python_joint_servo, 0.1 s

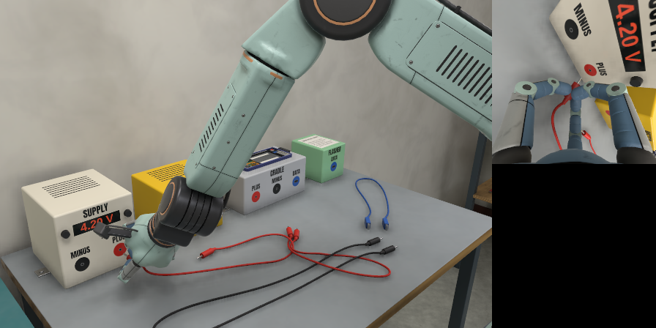R joints -35 45 101 62 -30 21, 575 303 47, 73 3 -69, 38 -85 37, 5, tips 0 -13 133, 4 2 127, -10 9 133. Torso joints 276. Base. Camera -104 636 514, 69 -62 -36, -67 -74 0
arm.servo_j([-0.608, 0.781, 1.758, 1.084, -0.523, 0.374])
arm.gripper.move(0.005)
arm.move_thumb(0.000, -0.013, 0.133)
arm.move_index(0.004, 0.002, 0.127)
arm.move_middle(-0.010, 0.009, 0.133)
torso.move(0.276)
base.move(0.000, 0.000, 0.000)

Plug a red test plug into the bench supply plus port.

arm.servo_j([-0.600, 0.804, 1.719, 1.111, -0.524, 0.365])
arm.gripper.move(0.000)
arm.move_thumb(0.000, -0.008, 0.130)
arm.move_index(0.004, 0.002, 0.128)
arm.move_middle(-0.007, 0.003, 0.129)
